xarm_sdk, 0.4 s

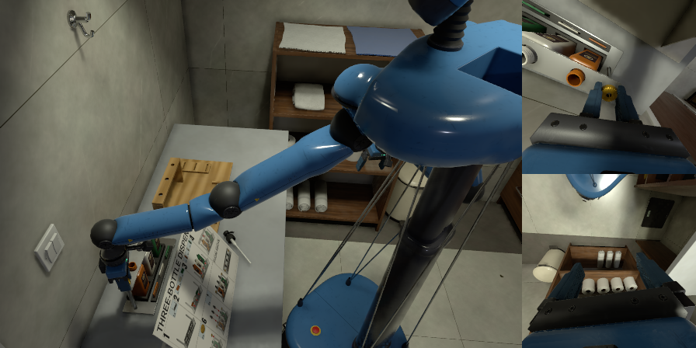R 250 -230 959, 24 -2 -97, 45 89 9, 94. L 359 783 982, 0 0 -100, -88 47 0, 27. Base. Camera -352 888 1979, 56 -49 -67, -64 -77 2
right.set_servo_cartesian([250.4, -230.3, 958.7, 174.5, 12.8, 152.0])
right.set_gripper_position(850)
left.set_servo_cartesian([358.6, 783.1, 982.1, -180.0, -0.1, -117.9])
left.set_gripper_position(245)
base.move(0.0, 0.0, 0.0)

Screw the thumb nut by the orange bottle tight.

right.set_servo_cartesian([250.4, -230.4, 958.6, 174.5, 12.8, 152.0])
left.set_servo_cartesian([359.2, 783.5, 982.7, -180.0, -0.2, -169.1])
left.set_gripper_position(127)
